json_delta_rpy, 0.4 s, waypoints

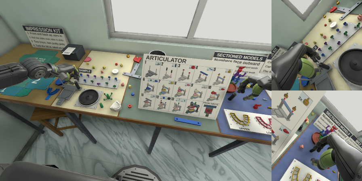R 526 -428 117, 0 0 -100, 100 5 0, 27, tips 15 26 124, 24 68 125, 6 68 125, -10 40 66, -22 39 60. L 502 434 84, 12 6 -99, -98 16 -11, 23, tips 15 -28 125, 24 -66 126, 6 -66 125, -10 -40 66, -21 -39 59. Base. Camera 98 13 563, 63 11 -77, 17 -98 0

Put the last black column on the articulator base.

{"right": {"position": {"x": -0.1, "y": -0.1, "z": 0.0}, "thumb": {"thumb_x": -0.4, "thumb_y": -0.5, "thumb_z": -0.1}, "index": {"index_x": 0.0, "index_y": 0.2, "index_z": 0.0}, "middle": {"middle_x": 0.0, "middle_y": 0.1, "middle_z": 0.0}, "ring": {"ring_x": -0.1, "ring_y": 0.3, "ring_z": 0.1}, "little": {"little_x": 0.4, "little_y": -0.5, "little_z": -0.7}}, "left": {"position": {"x": -10.0, "y": -51.8, "z": 24.4}, "rotation": {"roll": -0.7, "pitch": 1.0, "yaw": 0.0}, "grip": 0.30, "thumb": {"thumb_x": 0.0, "thumb_y": 3.0, "thumb_z": 0.0}, "index": {"index_x": 0.0, "index_y": -3.0, "index_z": 0.0}, "middle": {"middle_x": 1.0, "middle_y": -3.0, "middle_z": 0.0}, "ring": {"ring_x": -0.1, "ring_y": 0.0, "ring_z": 0.5}, "little": {"little_x": 0.4, "little_y": -0.2, "little_z": -0.1}}, "base": {"forward": 0.1, "left": -0.1, "turn_left": 0.0}}
